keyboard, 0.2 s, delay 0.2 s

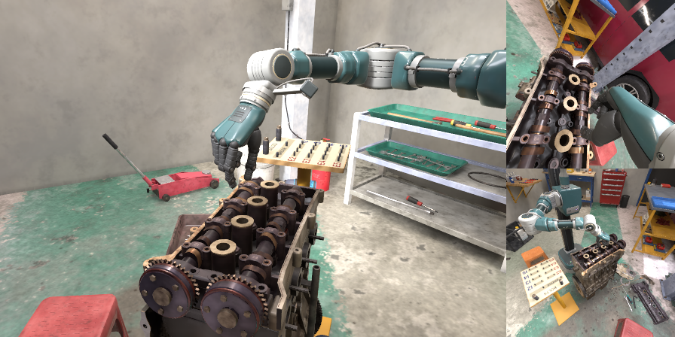R -22 270 624, -1 100 1, -63 0 -78, 16, tips 15 25 124, 15 68 125, 6 44 74, -10 41 66, -22 39 60. Base. Camera 1102, 0 37 93, 100 -1 0

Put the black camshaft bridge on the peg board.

> a12 f4 s55 q6
